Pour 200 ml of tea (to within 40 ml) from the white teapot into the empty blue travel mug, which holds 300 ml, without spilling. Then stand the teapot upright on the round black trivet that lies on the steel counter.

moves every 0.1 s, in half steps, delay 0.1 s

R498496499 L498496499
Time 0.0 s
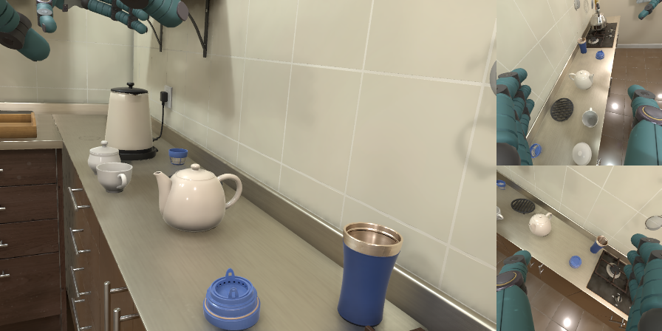C514 R458492368561552560579468448202t500381732i537616735m500616735r463616735e357348300 L409487519570545444431521431202t500620732i537383734m500383734r463383734e292369511

R500500507t500506500i500494500m500494500r500494500
R501502523499500502500t500511500i500489500m500489500r500489500
R502508541499502504500t500506502i500497501m500497501r500497501
R504512552498502506500t500499499i500501499m500501499r500501499
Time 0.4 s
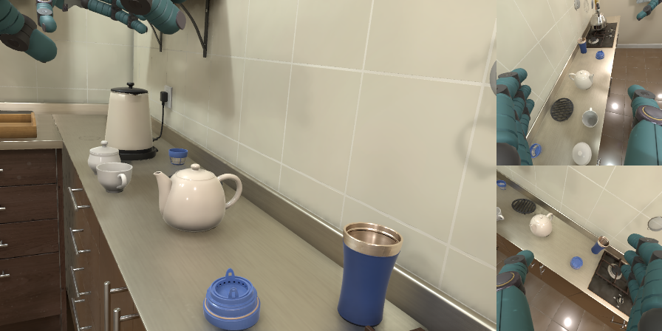C514 R459493371560553560579469448190t500389733i537608735m500608735r463608735e359348301 L409487519570545444431521431202t500620732i537383734m500383734r463383734e292369511

R504520565497502508500t500501499i500498499m500498499r500498499
R506524576497504510500t500502498i500497499m500497499r500497499
R505530584496504512500t500504500i500497500m500497500r500497500
R503536590496504512500t500508502i500495501m500495501r500495501
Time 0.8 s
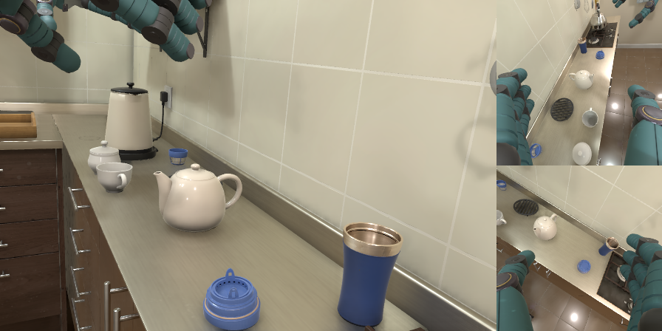C514 R461500389557559557580475446188t500390732i537607734m500607734r463607734e369351307 L409487519570545444431521431202t500620732i537383734m500383734r463383734e292369511

R503540590495504514500t500517504i500490502m500490502r500490502
R505542588495504514500t500501500i500499500m500499500r500499500
R504544585495502514500t500495498i500503499m500503499r500503499
R505546584496502512500i500505499m500505499r500505499
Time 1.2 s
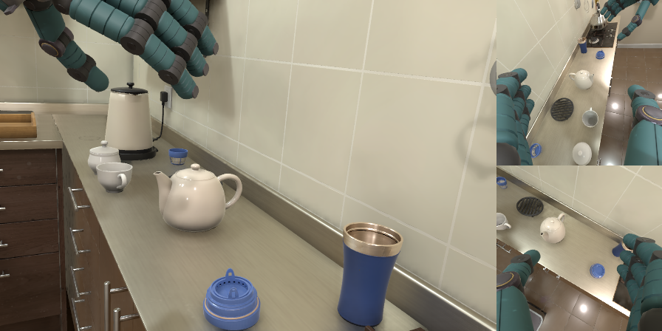C514 R462511409552567554581482445179t500396733i537603735m500603735r463603735e382355319 L409487519570545445431521430202t500620732i537383734m500383734r463383734e292369511

R505544578496504512500
R505540568494504511500e540518594
R505538561496504509500e530516601
R507544565496504509500e527522612
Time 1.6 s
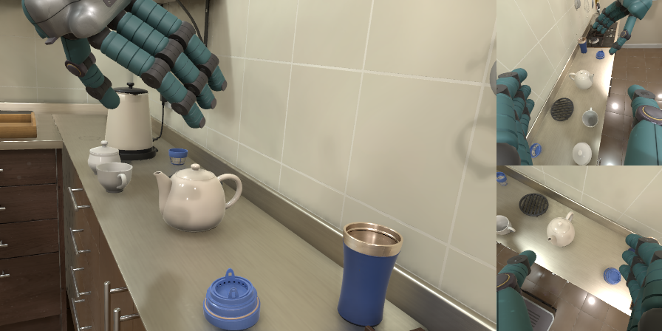C514 R463520423547572551581487443185t500392732i537605735m500605735r463605735e390359333 L409487519570545445431521430202t500620732i537383734m500383734r463383734e291369511

R507552572496504512500e526530619
R509558576495504514500e526536623
R509562572493504512500e522542621
R510564564494504511500e520548614
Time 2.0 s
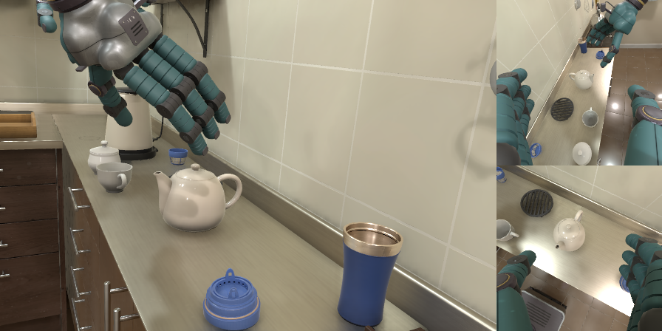C514 R465532440540578548581494442185t500392732i537605735m500605735r463605735e395365355 L409487519570545445431521430202t500620732i537383734m500383734r463383734e291369511

R509564559496506509500e518552603
R508562546497504508500e519552586
R508556533497502508500e518550570
R509546519499502504500
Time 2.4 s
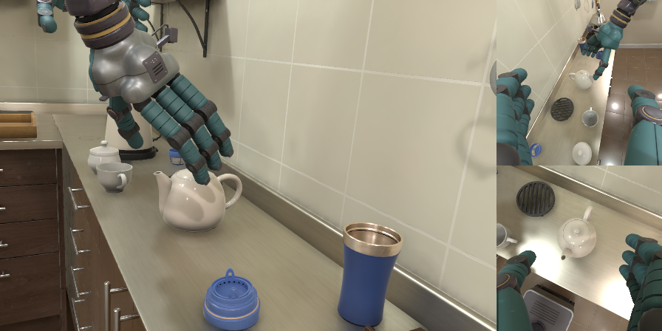C514 R467549453533584544580500440185t500392732i537605735m500605735r463605735e401377378 L409487519570545444431521430202t500620732i537383734m500383734r463383734e291369511

R506536509
R502518501
R498504499
hold
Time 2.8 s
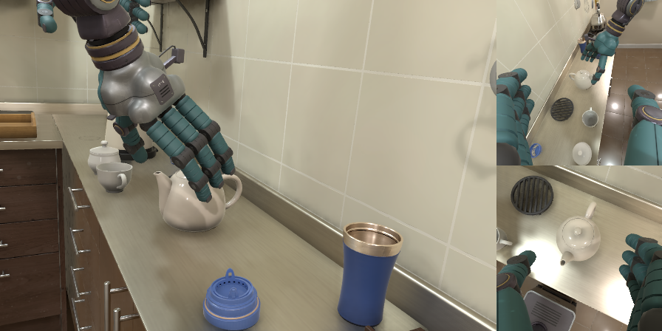C514 R468554455533584544579500439185t500392732i537605735m500605735r463605735e403382382 L409487519570545444431521431202t500620732i537383734m500383734r463383734e291369511

hold
hold
hold
R499496494 L498496496
R499494492
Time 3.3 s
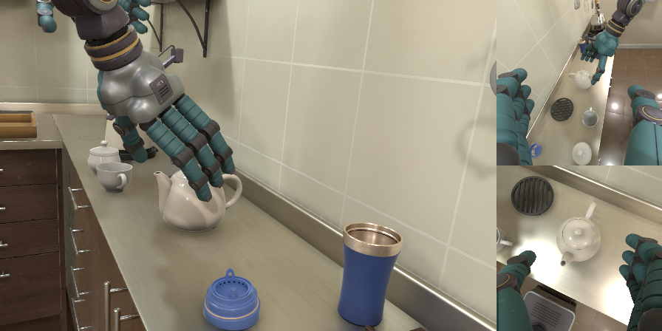C514 R468554455533584544579500439185t500392732i537605735m500605735r463605735e402382383 L409487519570545444431521431202t500620732i537383734m500383734r463383734e291369511

hold
hold
hold
R504510505t500505500i500497500m500497500r500497500e502516524
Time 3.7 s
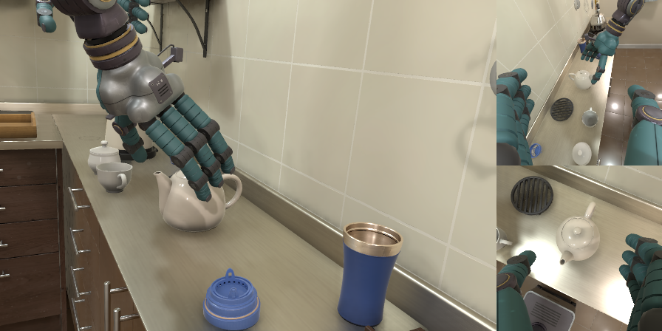C514 R468554454533584544579500439185t500392732i537605735m500605735r463605735e402381382 L409487519570545444431521431202t500620732i537383734m500383734r463383734e291369511

R508524513t500511500i500491500m500491500r500491500e503530540
R512536521499502502500t500512500i500488500m500488500r500488500
R518544523i500489500m500489500r500489500
R521550525t500505500i500489500m500489500r500489500
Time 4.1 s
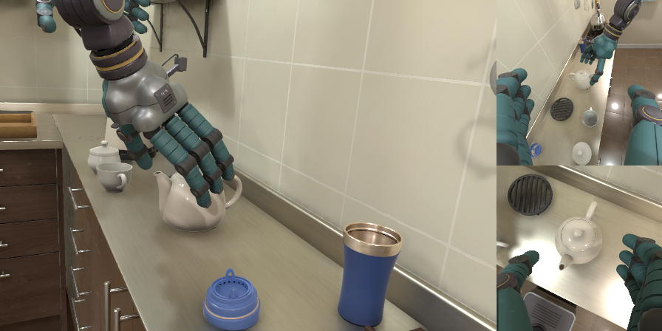C514 R470560458533584543579501439164t500403732i537595735m500595735r463595735e404389389 L409487519570545444431521430202t500620732i537383734m500383734r463383734e291369511

R520554527t500504500i500488500m500488500r500488500
R518548526t500506500i500488500m500488500r500488500
R515540521t500507500i500488500m500488500r500488500
R512528514t500509500i500488500m500488500r500488500
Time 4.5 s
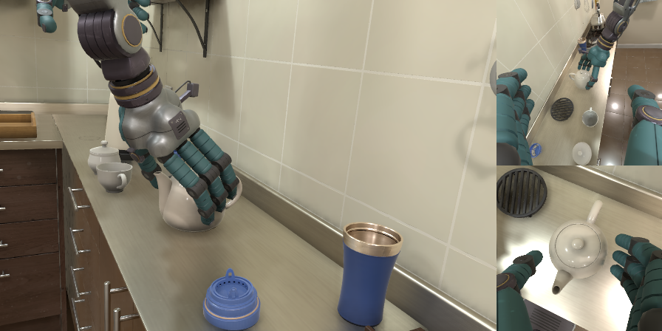C514 R474571464532585542579501439147t500408732i537583735m500583735r463583735e408398394 L409487519570545444431521430202t500620732i537383734m500383734r463383734e291369511

R507518508t500509500i500488500m500488500r500488500
R502506504t500510500i500495500m500501500r500495500
Rt500498500i500495500r500495500
R498498499t500508500m500494500
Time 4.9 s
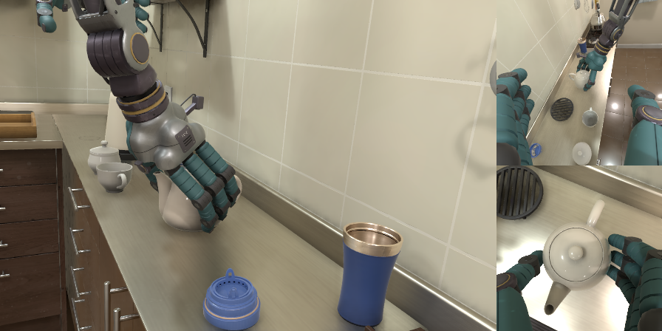C514 R477576466533584543579500439132t500415732i537569735m500575734r463569735e409403397 L409487519570545444431521431202t500620732i537383734m500383734r463383734e291369511

Rt500519501i500491500m500485500r500491500
Rt500529499i500488499m500481499r500487499
hold
Rt500531498i500484499m500477499r500483499
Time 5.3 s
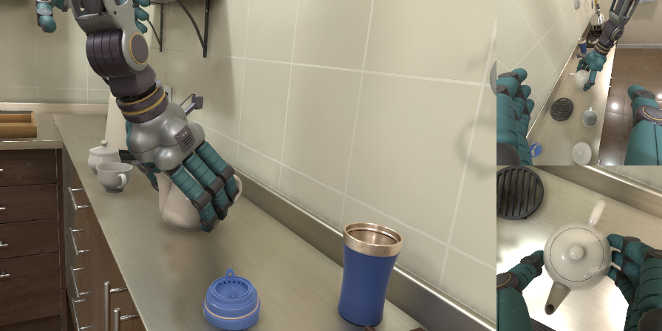C514 R476576466533584543579500439129t500417732i537567735m500575734r463568735e409403397 L409487519570545444431521431202t500620732i537383734m500383734r463383734e291369511

hold
hold
hold
hold
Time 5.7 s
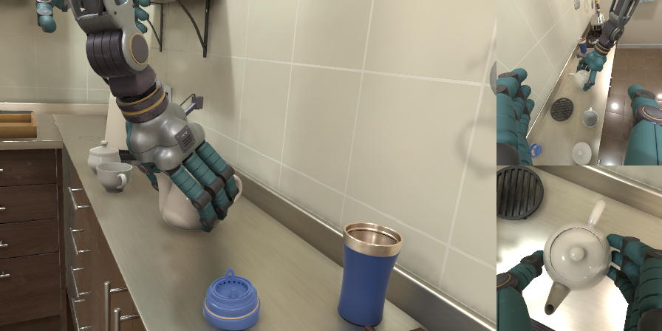C514 R477576466533584543579500439129t500417732i537566735m500574734r463567735e409403398 L409487519570545444431521431202t500620732i537383734m500383734r463383734e291369511

R498488496
R498480496501502498500
R498474499501508498500
R499470502501518498500
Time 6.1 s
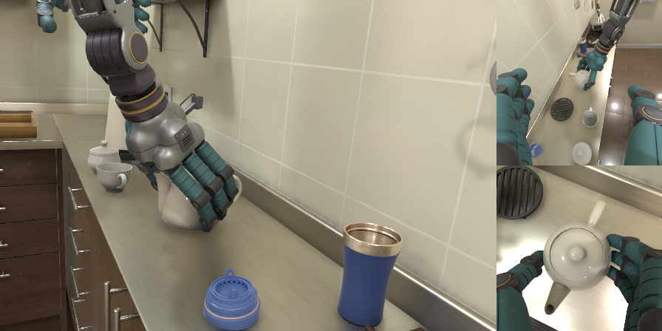C514 R476576466533584542579500438129t500417732i537565735m500574735r463567735e408402398 L409487519570545444431521431202t500620732i537383734m500383734r463383734e291369511

R498476503500526500500e443492574
R494480501498532499500e427504595
R497486500500534497500e418512601
R500488500500536497500e416522600
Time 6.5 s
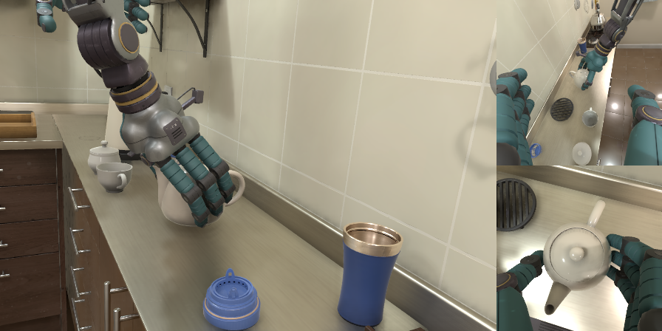C514 R476573466541584535564501423129t500417732i537565735m500574735r463567735e393400416 L409487519570545444431521431202t500620732i537383734m500383734r463383734e291369511

R500488500498536496500e417528593
R499486502498536496500e417532585 L499496494
R497488500498536496500e420536578
R499488502498536496500e427538568
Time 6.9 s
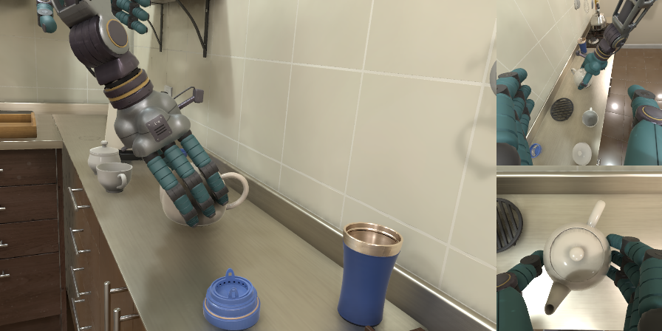C514 R476573466548584524544501410129t500417732i537565735m500574735r463567735e381403428 L409487519570545444431521431202t500620732i537383734m500383734r463383734e291369511

R500488503498536496500e436540560
R499488502498536496500
R499488502500536497500
R499488502500536497500
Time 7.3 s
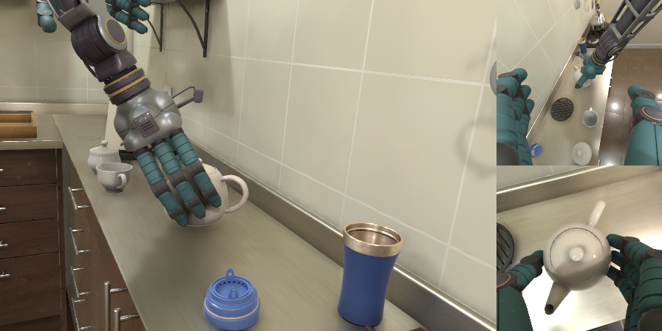C514 R476573467553585510518500402129t500417732i537565735m500574735r463567735e368409439 L409487519570545444431521430202t500620732i537383734m500383734r463383734e291369511

R500490503500534497500
R499492502500534497500
R500490500501534496500
R499490502500534497500
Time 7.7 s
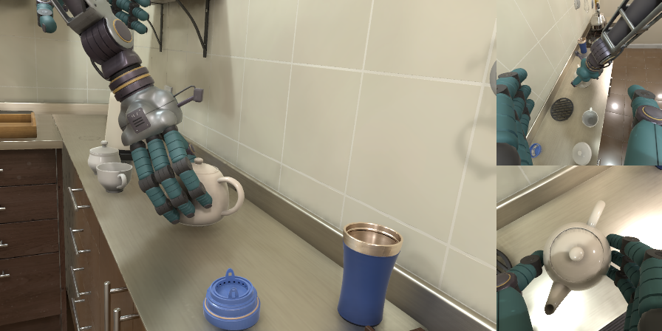C514 R476573467553585494489500401129t500417732i537565735m500574735r463567735e363415444 L409487519570545444431521430202t500620732i537383734m500383734r463383734e291369511

R500490503500534497500e522530501
R502492501501532498500e530530497
R503494500501530498500e532530494
R500496500501528498500e538534493
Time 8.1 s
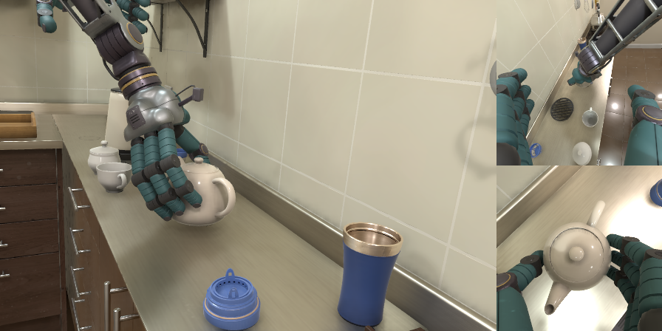C514 R477573468549584477460499408129t500417732i537565735m500574735r463567735e367422445 L409487519570545444431521430202t500620732i537383734m500383734r463383734e291369511

R499502502501522498500
R498508499503516500500e524534498
R497508498503508500500e524524495
R500502497e516512495
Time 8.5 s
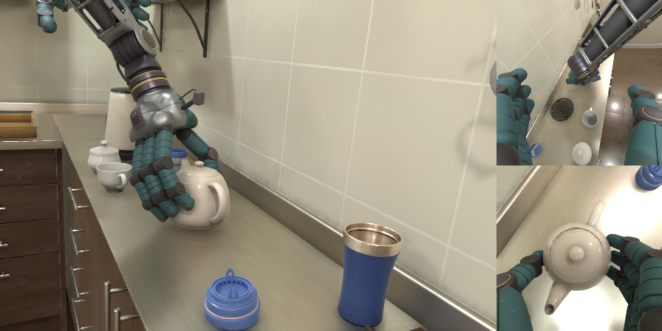C514 R477576468545584469445499417129t500417732i537565735m500574735r463567735e372428443 L409487519570545444431521430202t500620732i537383734m500383734r463383734e291369511

R497498498e511510498
Re507510500
R497496498501498498500
hold
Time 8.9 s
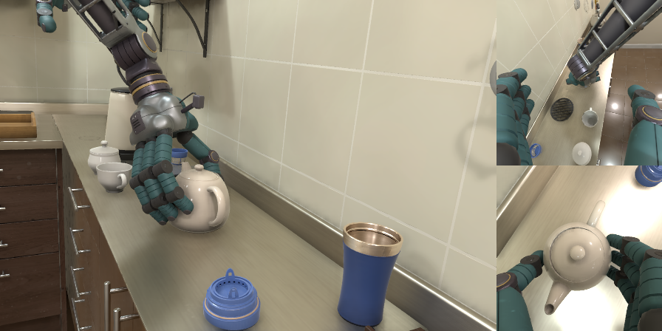C514 R477576468545584470445500416129t500417732i537565735m500574735r463567735e372427443 L409487519570545444431521431202t500620732i537383734m500383734r463383734e291369511

hold
R498498499t500524500i500489499m500484500r500488499e515514496
Rt500508500i500496500m500494500r500496500e520512493
R498496499t500499500i500501500m500501500r500501500
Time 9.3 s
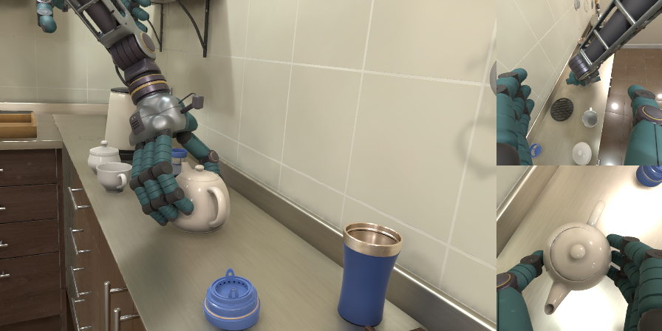C514 R477577468546584471446500416129t500417732i537566735m500575735r463567735e373426442 L409487519570545444431521431202t500620732i537383734m500383734r463383734e291369511

R498494499t500499500i500501500m500501500r500501500e515508493
Rt500498500i500502500m500502500r500502500e516506492
R497490498t500498500i500502500m500502500r500502500
R492480501t500495500i500507500m500505500r500507500e517496490
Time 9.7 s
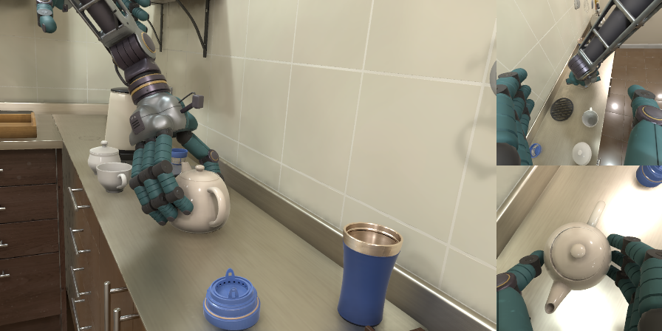C514 R477576468546584471446500416133t500415732i537568735m500577735r463569735e375426441 L409487519570545444431521431202t500620732i537383734m500383734r463383734e291369511

R486470505t500492500i500518500m500510500r500516500e519484484
R481458509500502500500t500488500i500521500m500514500r500520500e520476480
R474450511t500485500i500521499m500517500r500520500e523468475
R467438518t500486500i500518499m500517499r500518499e520458470
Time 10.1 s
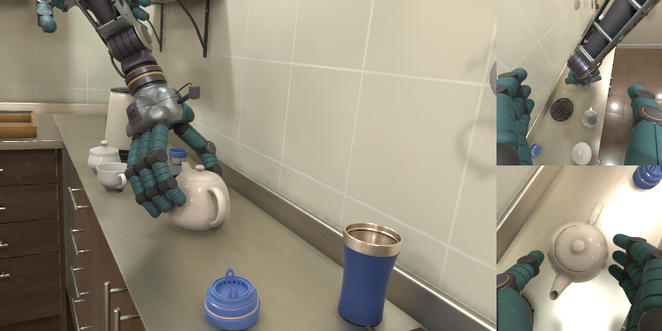C514 R474571470546584471446500416151t500408732i537584736m500587735r463584735e377420438 L409487519570545444431521431202t500620732i537383734m500383734r463383734e291369511

R462426521499496502500t500487500i500516499m500515499r500516499
R455426514499484502500m500508500
R452430504499474502500t500495500r500505500
R456444492499468502500t500498500i500501500
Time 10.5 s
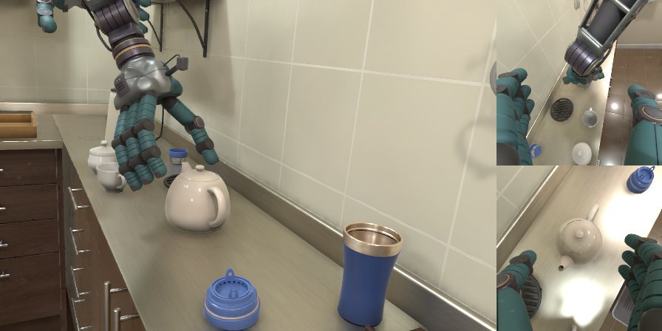C514 R466557474548584473451500413186t500392732i537605735m500606734r463604734e375406433 L409487519570545444431521431202t500620732i537383734m500383734r463383734e291369511

R467460483499466502500t500501500
R481480476499466502500e479454482
R489492472499466502500e482466487
R493496470499466502500e486474489
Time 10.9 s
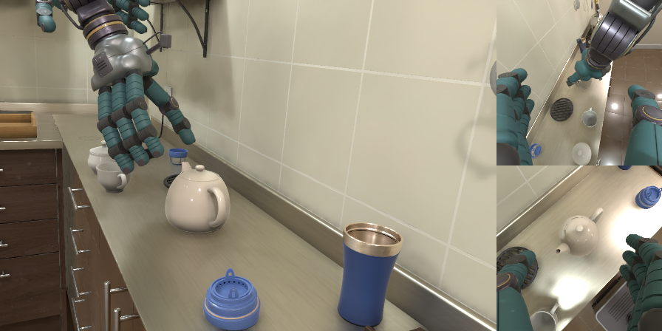C514 R459548471554583489479501402186t500391732i537606734m500606735r463606734e365387428 L409487519570545444431521431202t500620732i537383734m500383734r463383734e292369511

R494496471499466502500e482480494
R495498469499466502500e474488505
R498500469499466502500e447506531
R501502468497468500500
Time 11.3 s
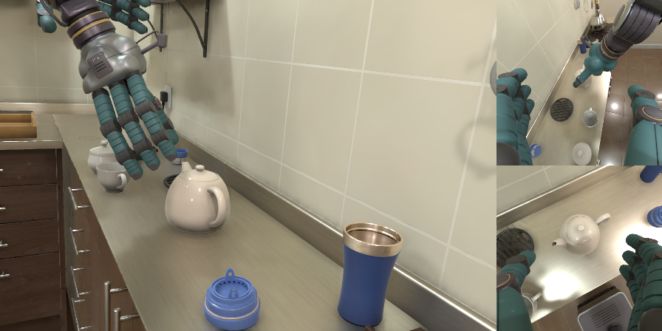C514 R458548467555584503504501400186t500392732i537606734m500606735r463606735e359383428 L409487519570545444431521431202t500620732i537383734m500383734r463383734e291369511

R500500470497470500500e405560574
R501500471498470499500e421572566
R505500469498470499500e454568548
R511500468500468497500e481560536
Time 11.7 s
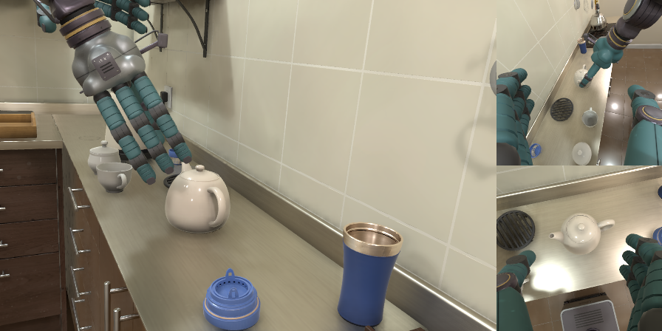C514 R459548462551584517530501405186t500392732i537606734m500606735r463606735e338394443 L409487519570545444431521431202t500620732i537383734m500383734r463383734e292369511

R510498470500466497500e505546524
R511500471500466497500e524542515
R511502471502466497500e536538509
R510502473502466497500e548536503
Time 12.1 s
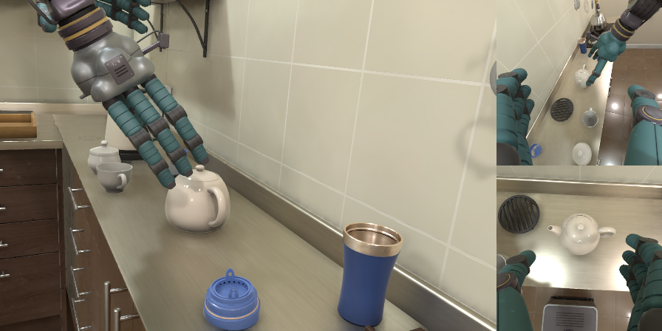C514 R461548456546584530554500416186t500392732i537606734m500606735r463606735e338404448 L409487519570545444431521431202t500620732i537383734m500383734r463383734e292369511

R513502470505466496500e558534498
R513504470505466496500
R515506469506466495500
R519504471508466496500
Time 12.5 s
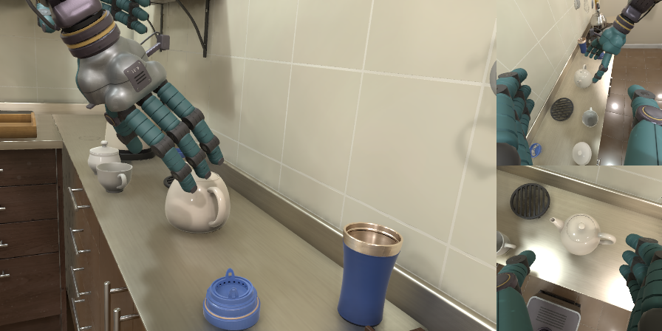C514 R464549451538581545577499437186t500392732i537606734m500606735r463606735e353413447 L409487519570545444431521430202t500620732i537383734m500383734r463383734e291369511

R519504471510466497500
R520504473511466498500e597534467
R523506472511466498500e592538466
R525508476511466498500e595542458
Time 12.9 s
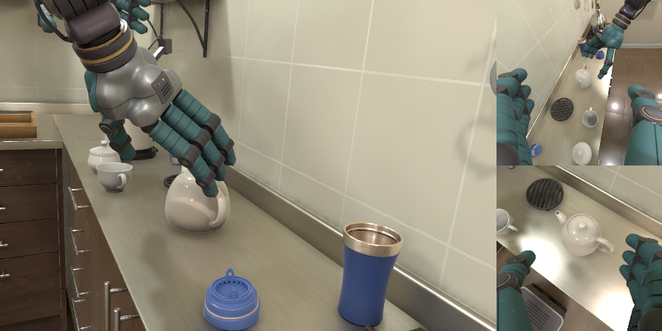C514 R468550446528577557590499457186t500392732i537606734m500606735r463606735e367417443 L409487519570545444431521430202t500620732i537383734m500383734r463383734e291369511

R529512481511466498500e594544453
R530514490511466498500e588548451
R531516498510468500500e580552452
R529514504510472500500e568550455
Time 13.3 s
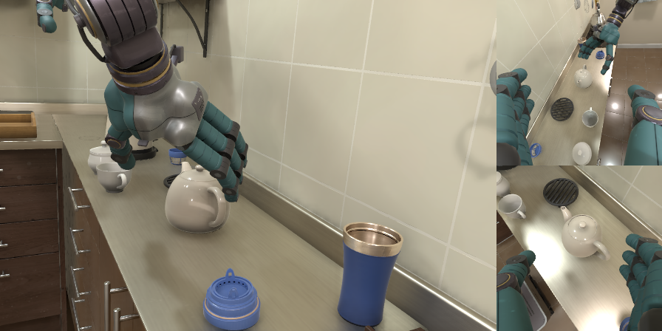C514 R474553444510572569599500486186t500392732i537606734m500606735r463606735e391429431 L409487519570545444431521430202t500620732i537383734m500383734r463383734e291369511

R525510506508474499500e553542462
R518508506506480499500e540536470
R514502505504486498500e528530479
R507500500501492498500e518518486
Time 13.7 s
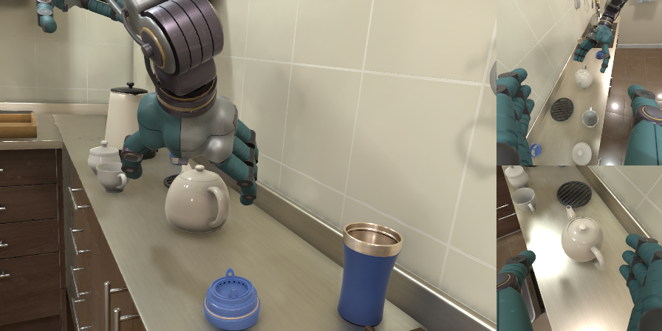C514 R479556446496569572600501505186t500392732i537606734m500606735r463606735e399435425 L409487519570545444431521430202t500620732i537383734m500383734r463383734e291369511

Re506506495
hold
R497496498501502498500
R500496497
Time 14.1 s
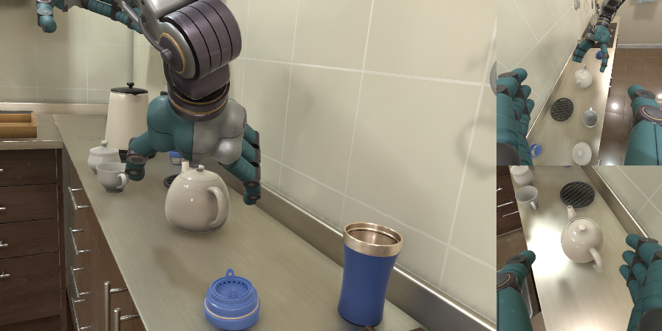C514 R480556446494568573600500509186t500392732i537606734m500606735r463606735e401436423 L409487519570545444431521431202t500620732i537383734m500383734r463383734e291369511

Ri500499500r500499500
R502504504t500506500i500494500m500494500r500494500
R501514516t500512500i500488500m500489500r500488500
R503526527t500511500i500488500m500489500r500488500
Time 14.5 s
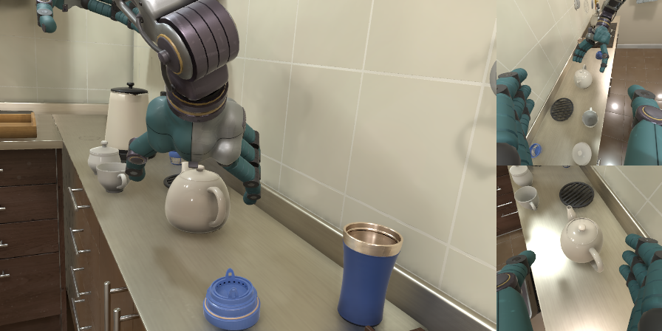C514 R480557447494568573600500509179t500395732i537601735m500602735r463602735e401437423 L409487519570545444431521431202t500620732i537383734m500383734r463383734e291369511

R502536534t500508500i500488500m500489500r500488500e496536509
R502542541t500505500i500488500m500489500r500488500e493544512
R500548544t500505500i500488500m500489500r500488500
R499544542t500506500i500488500m500489500r500488500
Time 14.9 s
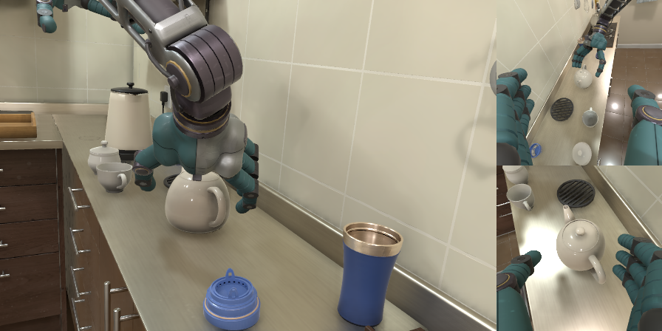C514 R480565454493568573600501509157t500405732i537588734m500589735r463588735e400443425 L409487519570545444431521431202t500620732i537383734m500383734r463383734e291369511

R497538535t500508500i500488500m500489500r500488500
R497528525t500509500i500488500m500489500r500488500
R497520518t500510500i500495500m500488500r500495500
R497510510t500511499i500495500m500501500r500495500
